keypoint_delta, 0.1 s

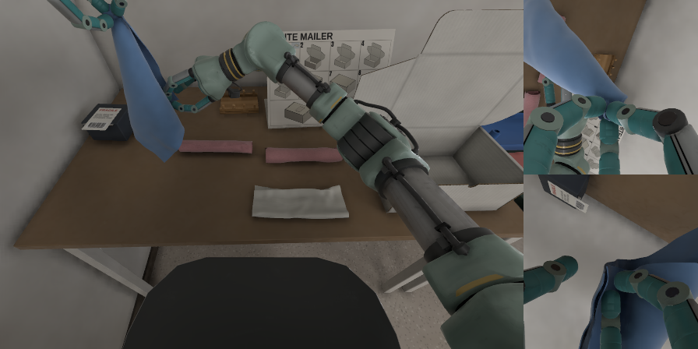R -206 301 484, -88 47 0, 0 0 -100, 28, tips 0 -41 147, 10 6 147, -11 6 147. L -241 109 422, -1 74 67, -77 -43 47, 5, tips 0 4 144, 11 -7 147, -11 -8 148. Base. Head 0 50. Camera 533, 0 77 64, 100 0 0

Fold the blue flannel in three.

R515489502500499495500499504t500500500i500500500m499501500 L500501500503501498496497503t500497498i499501499m501503499 B500500500
